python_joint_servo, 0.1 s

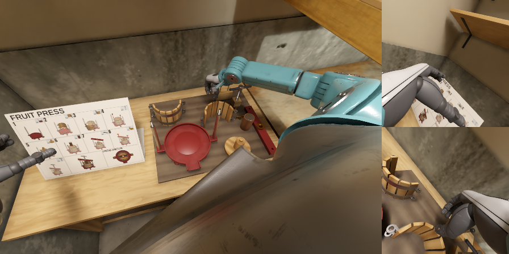R joints 13 65 -26 93 42 -47 38, 456 -476 168, 0 0 -100, 97 -23 0, 30, tips 15 24 124, 21 69 125, 4 69 125. L joints 6 33 -26 144 -3 -61 113, 432 120 400, 55 -77 -32, -81 -59 1, 96, tips 15 12 123, 21 -106 124, 4 -106 125. Torso joints 465. Base. Head -39 55. Camera 82 -46 711, 44 -36 -82, -63 -77 0
right.servo_j([0.221, 1.129, -0.457, 1.626, 0.728, -0.819, 0.664])
right.gripper.move(0.030)
right.move_thumb(0.015, 0.024, 0.124)
right.move_index(0.021, 0.069, 0.125)
right.move_middle(0.004, 0.069, 0.125)
left.servo_j([0.107, 0.574, -0.451, 2.507, -0.045, -1.068, 1.977])
left.gripper.move(0.096)
left.move_thumb(0.015, 0.012, 0.123)
left.move_index(0.021, -0.106, 0.124)
left.move_middle(0.004, -0.106, 0.125)
torso.move(0.465)
base.move(0.000, 0.000, 0.000)
head.move(-0.686, 0.961)

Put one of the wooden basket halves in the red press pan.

right.servo_j([0.149, 1.132, -0.402, 1.674, 0.609, -0.896, 0.879])
right.move_index(0.021, 0.069, 0.126)
right.move_middle(0.004, 0.068, 0.125)
head.move(-0.685, 0.961)
